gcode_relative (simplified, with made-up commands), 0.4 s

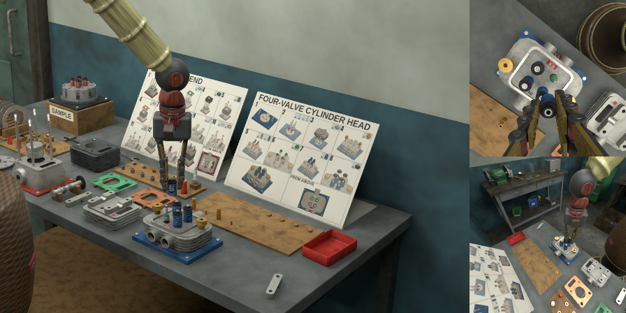R 532 139 164, 0 1 -100, -100 3 0, 21. Base. Camera 595 -1530 929, 5 92 -38, 100 -4 3

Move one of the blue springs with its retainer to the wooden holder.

G91 G1 X49.3 Y77.0 Z-30.2 A-0.3 B0.0 C-14.8 S0.3
